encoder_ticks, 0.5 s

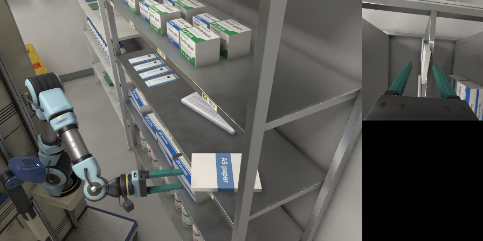R joints 71 10 -48 123 -66 -68 -41, 111 -689 974, 48 -87 -6, -2 6 -100, 55. Torso joints 373. Camera -432 -924 1664, 73 29 -62, 34 -94 -4
2861,2157,1499,3451,1293,1274,1586,55,373

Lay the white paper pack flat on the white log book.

2876,2186,1501,3486,1357,1219,1525,55,373
